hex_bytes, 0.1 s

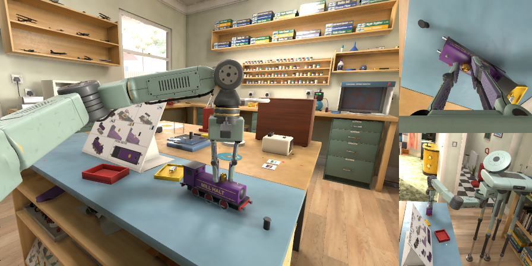R 68 206 488, 0 100 0, -99 0 14, 25. Base. Camera 294, 0 20 98, 100 -2 0

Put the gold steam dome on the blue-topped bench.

7F78037FC800805AE0CA7800800800
